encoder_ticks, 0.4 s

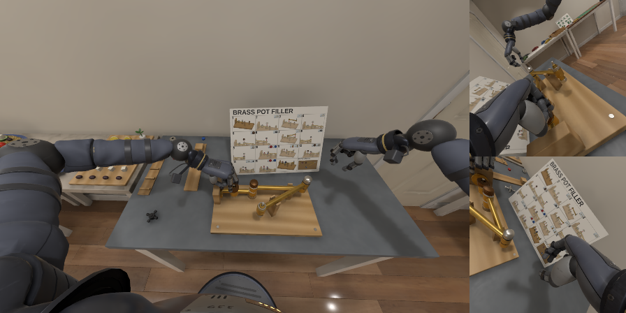R joints 55 65 -49 101 88 -65 -16, 540 -300 182, 0 0 -100, 71 70 0, 22, tips 15 29 124, 23 66 126, 7 65 125, -10 40 66, -22 39 60. L joints 79 53 -103 108 134 -36 -68, 422 78 108, -9 -33 -94, -2 94 -33, 0, tips 22 -44 81, 17 -47 124, 7 -44 74, -10 -40 66, -23 -39 60. Torso joints 759. Base. Camera 128 13 609, 67 11 -73, 16 -99 0
2678,2793,1485,3200,3049,1308,1862,22,15,29,124,23,66,126,7,65,125,-10,40,66,-22,39,60,2949,2654,882,3276,3576,1634,1277,0,22,-44,81,17,-47,124,7,-44,74,-10,-40,66,-23,-39,60,759,0,0,2048

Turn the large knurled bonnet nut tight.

2678,2792,1485,3200,3047,1308,1863,22,15,28,124,23,66,126,7,66,125,-10,40,66,-22,39,60,2912,2650,891,3232,3597,1618,1218,0,21,-44,80,17,-48,125,7,-44,74,-10,-40,67,-22,-38,60,759,0,0,2048
